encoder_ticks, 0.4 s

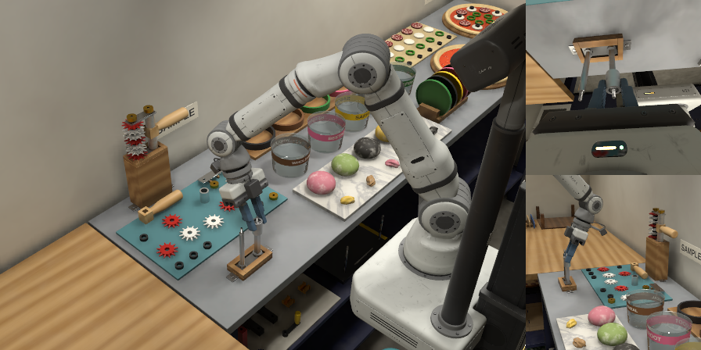R joints -31 27 106 13 69 23, 403 260 123, -43 -1 -90, 1 -100 0, 25. Torso joints 524. Base. Camera -380 1094 1190, 53 -57 -63, -74 -68 0
1697,2357,3260,2198,2834,2312,25,524,0,0,2048

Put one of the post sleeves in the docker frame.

1697,2411,3280,2206,2760,2293,20,524,0,0,2048
